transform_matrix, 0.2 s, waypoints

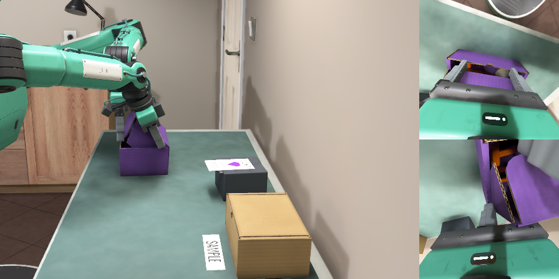R 623 -96 107, 32 27 -91, -32 93 16, 0. L 495 -21 112, 0 0 -100, -25 97 0, 100. Base. Camera 860 -1405 518, -7 95 -29, 100 8 2
right matrix: -0.890 -0.322 0.323 0.623 -0.240 0.933 0.270 -0.096 -0.388 0.162 -0.907 0.107; gripper: 0.000
left matrix: -0.968 -0.253 -0.001 0.495 -0.253 0.968 0.002 -0.021 0.000 0.002 -1.000 0.112; gripper: 0.100
base: 0.000 0.000 0.000

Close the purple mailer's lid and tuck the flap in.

right matrix: -0.888 -0.324 0.325 0.623 -0.245 0.934 0.261 -0.097 -0.388 0.153 -0.909 0.095
left matrix: -0.965 -0.261 0.005 0.500 -0.261 0.965 -0.002 -0.020 -0.004 -0.003 -1.000 0.113
